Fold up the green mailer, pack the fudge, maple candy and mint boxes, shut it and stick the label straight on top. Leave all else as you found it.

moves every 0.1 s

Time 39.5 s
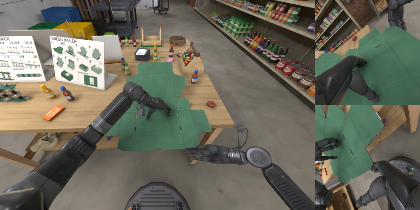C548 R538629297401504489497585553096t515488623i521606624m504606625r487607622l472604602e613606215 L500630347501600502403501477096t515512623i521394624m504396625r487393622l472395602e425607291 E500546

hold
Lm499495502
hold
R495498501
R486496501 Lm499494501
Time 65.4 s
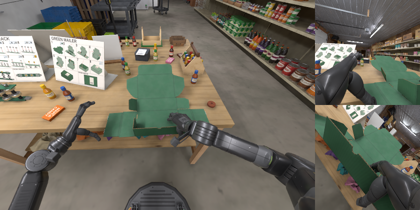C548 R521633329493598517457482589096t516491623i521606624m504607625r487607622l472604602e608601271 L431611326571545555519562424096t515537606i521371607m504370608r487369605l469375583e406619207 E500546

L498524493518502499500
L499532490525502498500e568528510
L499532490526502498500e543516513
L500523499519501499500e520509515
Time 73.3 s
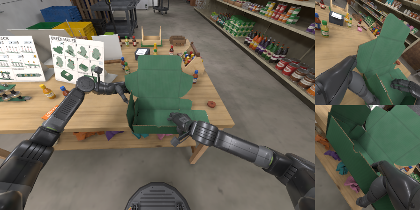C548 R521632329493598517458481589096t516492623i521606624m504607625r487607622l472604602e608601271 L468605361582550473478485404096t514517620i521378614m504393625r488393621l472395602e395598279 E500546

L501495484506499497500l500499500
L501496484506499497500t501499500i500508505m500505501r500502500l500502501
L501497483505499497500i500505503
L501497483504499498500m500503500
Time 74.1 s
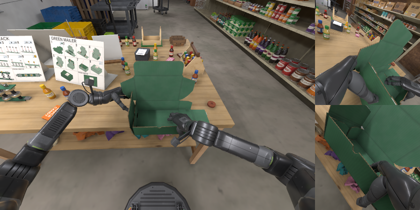C548 R521632329492598517458481589096t516492623i521606624m505606625r487607622l472604602e609601271 L468603349586547482481497402096t514511622i521388620m504399626r488396621l472400604e389602266 E500546

L502499498
Rm502491502 Lt501499501i500501501r500501500l500499500
Lt501498501i500502501m500503500
Lr500502500
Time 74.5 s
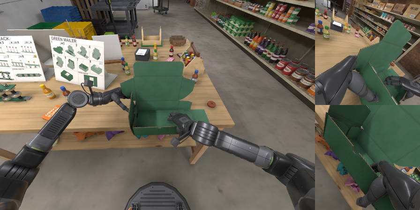C548 R521632329492598517458481589096t516492623i521606624m505606625r487607622l472604602e609601271 L468603349587546482480498402096t515511623i521389621m504400625r488397621l472399604e389603266 E500546

Lt500498500l500501500
Lt500496501i500504502m500508500r500503500l500502501
Lt500493503i500507504r500506500l500505502
Rm501492502 Lt500493503m500508500l500504502
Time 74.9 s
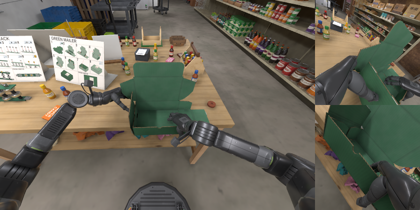C548 R521632329492598517458481589096t516492623i521606624m505606625r487607622l472604602e609601271 L468603349587546482480498402095t515508624i521393623m504403625r488401621l472401605e389603266 E500546

hold
Lt500495501i500503501m500506500r500503500l500502501
Lt500495501i500503501m501506500r500503500l500502501
hold
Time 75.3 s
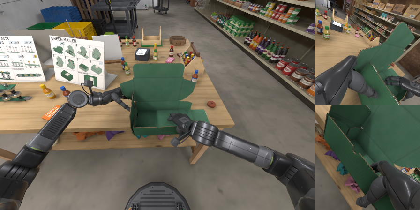C548 R521632329492598517458481589096t516492623i521606624m504606625r487607622l472604602e609601271 L468603349587546482480498402086t515503625i521398625m504406625r488406621l472405607e389603266 E500546

Lt500499500i500501500l500501501
Lt500501500i500499500m500504500
Lt501502500
Lt501502500i500498500
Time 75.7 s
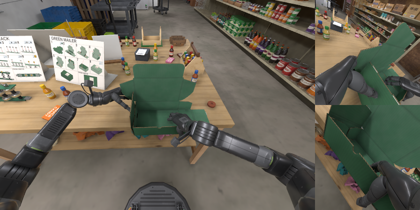C548 R521632329492598517458481589096t516492623i521606624m504606625r487607622l472604602e609601271 L468603349587546482480498402087t514504625i521398625m504407626r488407621l472406607e389603266 E500546

Lm500503500
Lt500502500i500499500
Rt501500500
Rm501493502
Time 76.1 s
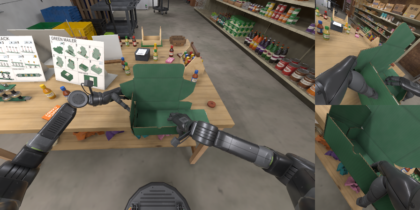C548 R521632329492598517458481589096t516492623i521606624m504606625r487607622l472604602e609601271 L468603349587546482480498402089t514506625i521397625m504407626r488407621l472406607e389603266 E500546

hold
Lt501501500
hold
Rt499500500
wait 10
Rm501494503
hold
Rm501494502
hold
hold
hold
hold
hold
hold
hold
hold
hold
Rm502494501
hold
hold
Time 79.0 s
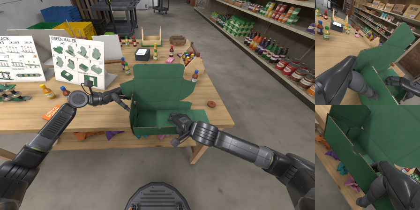C548 R521632329493598517458482589096t516492622i521606624m504607625r487607622l472604602e609601271 L468603349587546482480498402090t514507625i521397625m504407626r488407621l472406607e389603266 E500546

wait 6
Rm502494502
hold
hold
hold
hold
Rm501493503
hold
hold
L504503497504494502500
L506505494508487504500
L508506492511483505500
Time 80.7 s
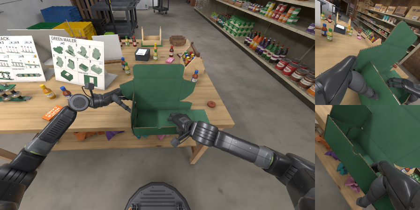C548 R521632329492598517458481589096t516492622i521606624m504606626r487607622l472604602e609601271 L469604348587549491489503401090t515507625i521397625m504407626r488407621l472406607e387603262 E500546

Rm502494501 L509506492511483505500
L509506493510483504500
Rm502495501 L510506494510483504500
L510505496509482505500
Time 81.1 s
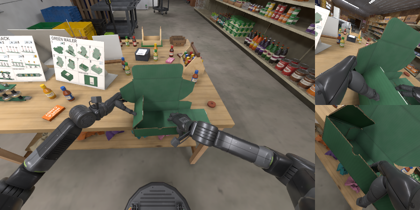C548 R521632329493598517458482589096t516492622i521606624m504605625r487607622l472604602e609601271 L470606347583552518511516402093t517510624i521397625m504408626r488407621l472406607e390609253 E500546

L509505497509481506500
L507506498508480506500
L506506499507481506500
Rm502495502 L504505500505487504500
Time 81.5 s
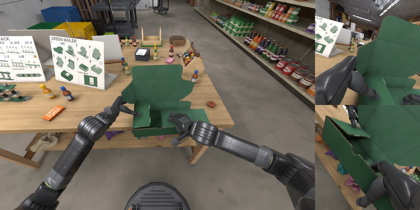C548 R521633329493598517458482589096t516492622i521606624m504606625r487607622l472604602e608601271 L472607347572555543533526409091t517508624i521397625m504409626r488407621l472406607e406623245 E500546

hold
L500503501501498501500
hold
hold
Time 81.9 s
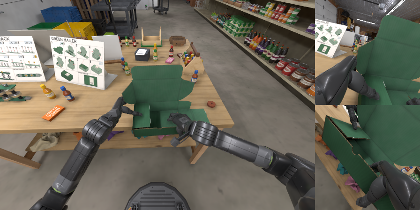C548 R521633329493598517458482589096t516492622i521606624m504606625r487607622l472604602e608601271 L472608347569555547537528412090t517508624i521397625m504409626r488407621l472406607e411626244 E500546

Rm501495501
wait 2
R500496497t500508503i500495502m500493501r500494500l500496502
R500483494494500498500t499507502i500489501m500488500r500489500l500492504
R500463493492501498500t499504501i500488501m500488500r500488500e496484523
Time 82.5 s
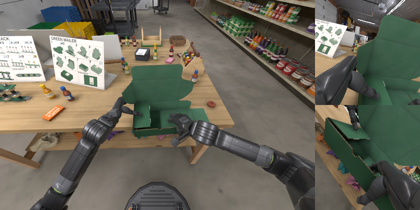C548 R521630327494599514458485589088t515497624i520600626m504600626r488601622l472600604e608600272 L472608347569555547538528412090t518508625i521397625m504409626r488407621l472406607e411626243 E500546

R499448494491504497500i501490500m500489500r500488500l500495502e490479534
R495441500490508498500i501490500m500489500r500489500l501494503
R489444507490512501500t500509501i500498500m500498500r500496500l501494503
R479461516491515510500t501527500i499491500m500496500r500498500l500494502
